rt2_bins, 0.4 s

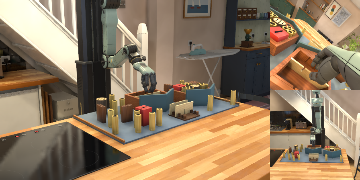R 498 -86 1037, 9 -3 -99, 99 -8 10, 19, tips 20 37 148, 30 76 150, 8 75 149, -13 48 79. Base. Camera 1712 -1405 1494, -69 68 -25, 71 71 0

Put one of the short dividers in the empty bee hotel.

0 172 125 153 103 133 129 212 128 128 128 128 128 128 128 128 128 128 128 128 128 128 128
